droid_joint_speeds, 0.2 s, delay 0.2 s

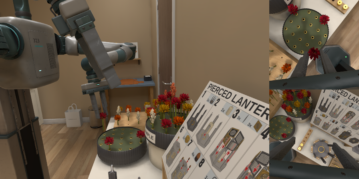R joints 103 78 -84 125 -85 84 -158, 515 -391 417, 34 16 -93, 43 -90 0, 128. L joints 83 13 -105 134 61 -82 84, 382 -26 175, 16 -13 -98, -65 -76 0, 38. Torso joints 842. Base. Camera 613 -779 475, -8 97 -23, 100 7 -5

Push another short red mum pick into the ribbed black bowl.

[0.00, 0.00, 0.00, 0.00, 0.00, 0.00, 0.00, 0.00, -0.16, 0.00, -0.12, -0.11, -0.21, 0.05, -0.04, 0.75, 0.000, 0.000, 0.000, 0.00]
